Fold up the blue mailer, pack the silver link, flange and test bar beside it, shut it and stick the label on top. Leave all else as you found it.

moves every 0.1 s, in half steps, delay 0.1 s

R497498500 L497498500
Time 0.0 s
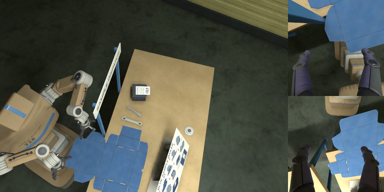C563 R397872316500600500551500586126t500426646i500574647e340802307 L423896385500600500449500414126t500575646i500426647e422812439

B497502499
B489508495
B478515490
B468523486
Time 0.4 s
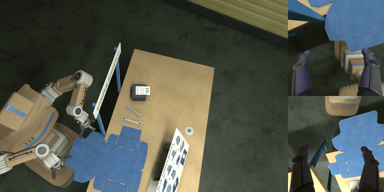C563 R396872316500600500551500586126t500426646i500574647e338802309 L423896386500600500449500414126t500575646i500426647e421812440

B460529483
B454533480
B451535478
B449537478
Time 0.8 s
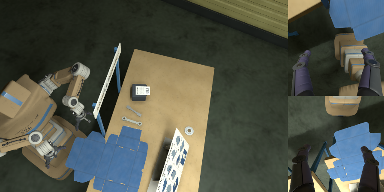C563 R383872334500600500556500583126t500426646i500574647e327801326 L413896402500600500444500417126t500575646i500426647e416812453

B451536479
B455532481
B464525484
B472520488
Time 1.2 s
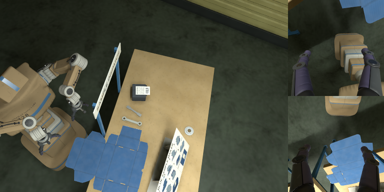C563 R371872353500600499561501580126t500426646i500574647e314802348 L405896419500600500439500421126t500575646i500426647e411812469

B484512493
hold
hold
hold
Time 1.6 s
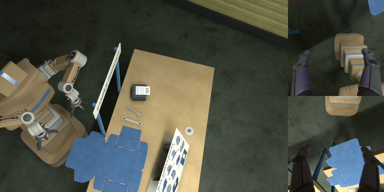C563 R368872358500600500562500578126t500426646i500574647e309802357 L403896423500600500438500422126t500575646i500426647e409812476

hold
R494496505
hold
hold
